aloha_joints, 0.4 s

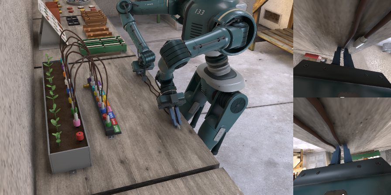R joints 87 26 -133 121 73 -100 12, 288 -265 16, 0 -72 -69, 100 0 0, 11. L joints 91 22 -137 121 76 -95 15, 284 258 16, 0 72 -70, -100 -1 0, 11. Torso joints 420. Base. Camera 729 1196 744, -27 -82 -51, -95 31 0
[1.587, 0.378, -2.384, 2.113, 1.332, -1.660, 0.260, 0.10, 1.525, 0.451, -2.315, 2.106, 1.271, -1.748, 0.217, 0.10, 0.420, 0.000, 0.000, 0.000]

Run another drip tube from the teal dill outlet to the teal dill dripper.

[1.670, 0.529, -2.321, 2.222, 1.313, -1.625, 0.222, 0.00, 1.624, 0.589, -2.269, 2.210, 1.269, -1.683, 0.169, 0.00, 0.418, 0.000, 0.000, 0.000]
